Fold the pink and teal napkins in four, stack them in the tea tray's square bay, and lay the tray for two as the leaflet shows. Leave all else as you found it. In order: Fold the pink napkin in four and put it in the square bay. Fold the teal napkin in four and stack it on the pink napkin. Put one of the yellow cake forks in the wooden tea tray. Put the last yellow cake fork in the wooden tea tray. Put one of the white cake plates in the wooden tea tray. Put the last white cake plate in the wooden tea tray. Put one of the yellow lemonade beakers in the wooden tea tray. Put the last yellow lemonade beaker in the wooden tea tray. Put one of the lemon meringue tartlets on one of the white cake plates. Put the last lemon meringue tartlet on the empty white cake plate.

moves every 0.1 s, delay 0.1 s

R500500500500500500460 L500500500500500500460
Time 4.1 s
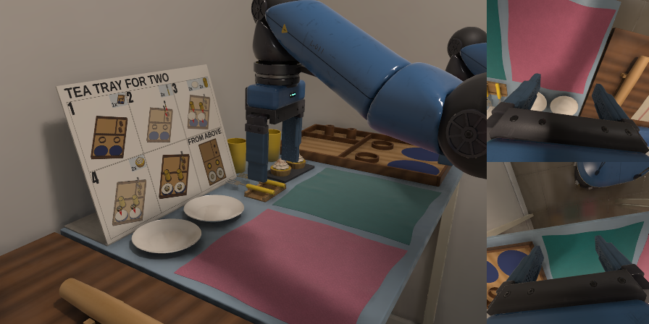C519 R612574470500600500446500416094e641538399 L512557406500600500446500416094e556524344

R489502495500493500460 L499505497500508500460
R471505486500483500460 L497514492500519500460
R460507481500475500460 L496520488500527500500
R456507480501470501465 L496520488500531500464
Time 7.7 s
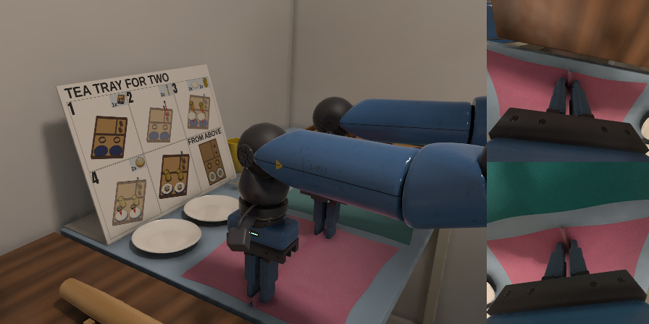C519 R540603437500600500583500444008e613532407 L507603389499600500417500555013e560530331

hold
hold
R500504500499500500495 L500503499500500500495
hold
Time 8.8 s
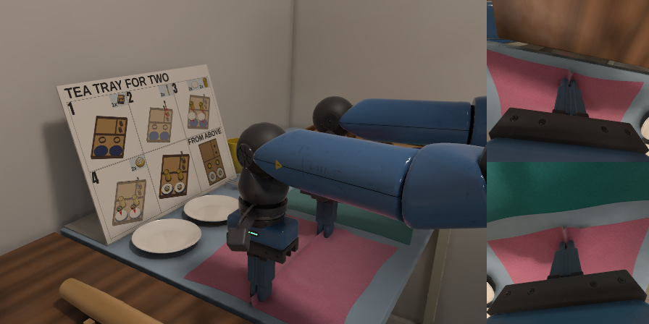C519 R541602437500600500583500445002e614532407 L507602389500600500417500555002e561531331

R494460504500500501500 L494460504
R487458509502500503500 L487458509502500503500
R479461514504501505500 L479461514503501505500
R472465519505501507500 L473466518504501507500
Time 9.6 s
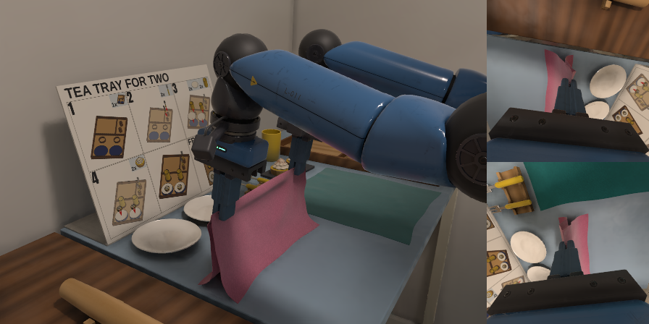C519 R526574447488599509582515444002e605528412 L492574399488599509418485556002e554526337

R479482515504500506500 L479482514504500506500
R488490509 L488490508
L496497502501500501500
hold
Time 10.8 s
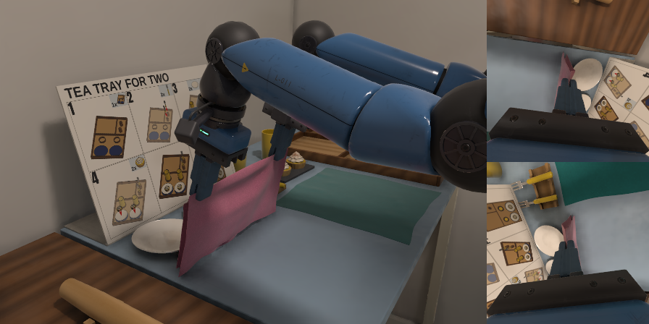C519 R517568454476596517579529445002e605528412 L483568405476596516421471555002e553526338

R526527483504500506500 L526526483504500506500
R525527483504500506500 L526527482503500506500
R525528483504500505500 L525528483504500506500
R525528483504500505500 L524528483504500505500
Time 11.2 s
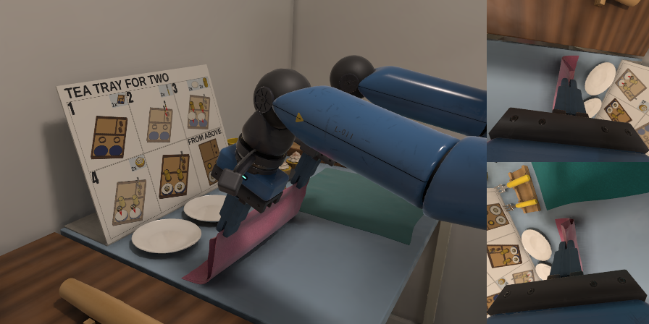C519 R529581445467591523575541448002e622535403 L495581397467591523425460552002e567534324

R525528483504500506500 L524528483504500506500
R523527484504500507500 L523527484505500507500
R519524487505500508500 L520525487505500508500
R514521490505500507520 L514521490505500507520
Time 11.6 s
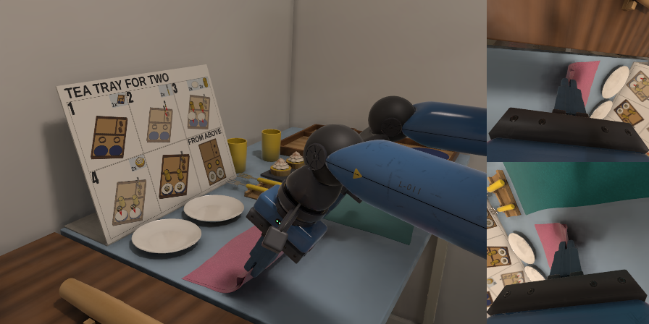C519 R539594438459586529571550451002e639538397 L505594390458586529429450549002e580537311

R507512495503500505500 L507512495503500504500
R502504499 L502504498
L500501500
hold
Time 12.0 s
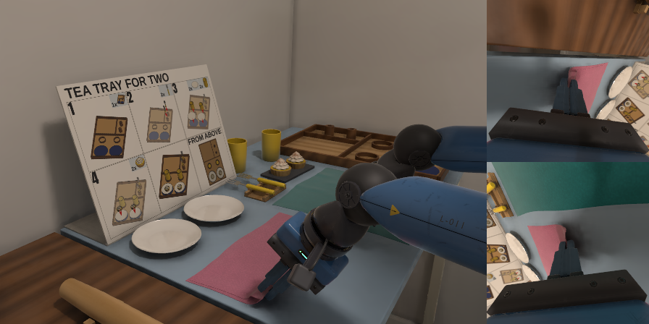C519 R543599435453582533567558453002e647538394 L509599387453582532433443547012e584538305

hold
hold
hold
R505480496 L504482497
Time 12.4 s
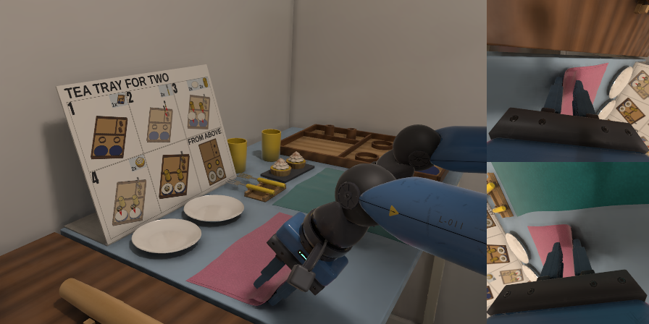C519 R543599436453582533567558453022e646538394 L509599387453582532433443547022e584538305

R507462493499501500540 L508464494
R497467490493509500540 L510454493
R483480488486518499540 L509454494
R478490489482524499540 L505471497
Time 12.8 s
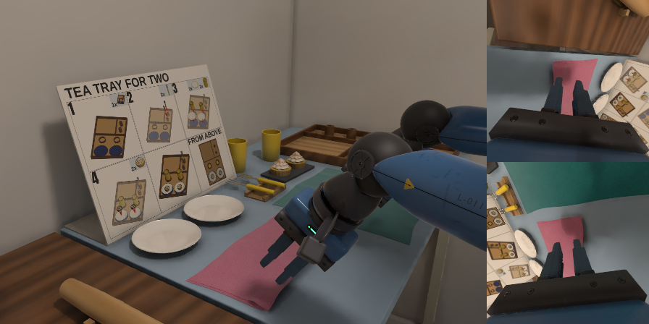C519 R544590434453582533566557450022e648538394 L511589385453582532433443547022e587538302

R479496491481527498540 L500491500
R480498492481528497536
R481498491482529497500
R483497491484529496500
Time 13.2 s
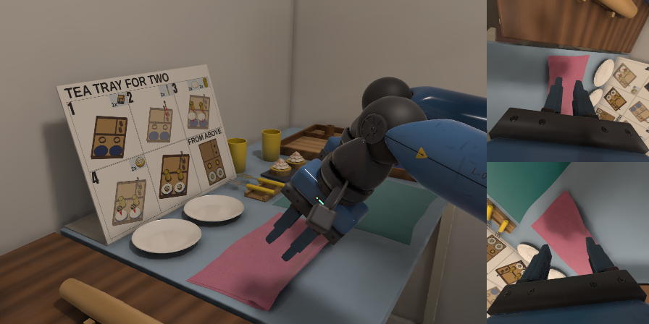C519 R534586429468592523537535414071e631537398 L513579384453582532433443547022e588538301

R483497491486529496500
R482497491487530495500
R481498492487531494500
R481498492488531493500 L500500500
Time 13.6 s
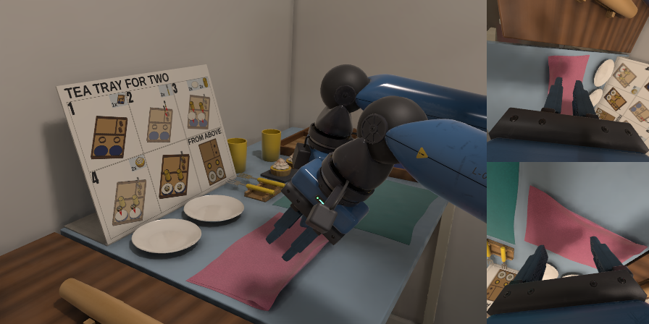C519 R528585425480597515501515401078e615533401 L513579384453582532433443547022e588538301

R481498492490530492500
R479496491492527493500
R478496491494522494500
R486497493497513496500
